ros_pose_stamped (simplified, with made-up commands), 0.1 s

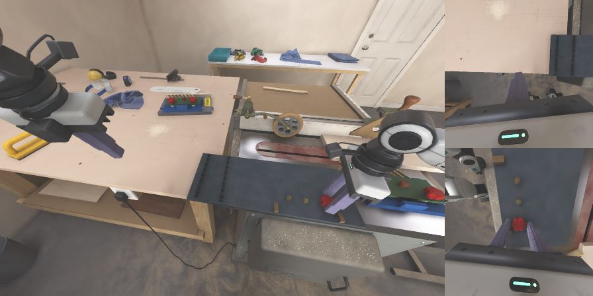R 359 -318 956, 0 0 -100, 93 -36 0, 46. L 408 260 1114, 31 0 -95, 0 -100 0, 0. Base. Head 0 44. Camera 152 0 1374, 72 0 -69, 0 -100 0
right_pose: {position: {x: 0.3595, y: -0.3185, z: 0.9560}, orientation: {x: 0.825, y: 0.565, z: 0.001, w: 0.000}}
right_gripper: {position: 0.0459}
left_pose: {position: {x: 0.4080, y: 0.2600, z: 1.1136}, orientation: {x: 0.988, y: 0.002, z: 0.157, w: 0.002}}
left_gripper: {position: 0.0000}
base: {forward: 0.0000, left: 0.0000, turn_left: 0.000}
head: {pan: -0.001, tilt: 0.767}

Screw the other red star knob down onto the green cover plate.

right_pose: {position: {x: 0.3595, y: -0.3185, z: 0.9558}, orientation: {x: 0.825, y: 0.565, z: 0.001, w: 0.000}}
right_gripper: {position: 0.0003}
left_gripper: {position: 0.0004}
base: {forward: -0.0001, left: 0.0000, turn_left: 0.000}
head: {pan: 0.001, tilt: 0.767}
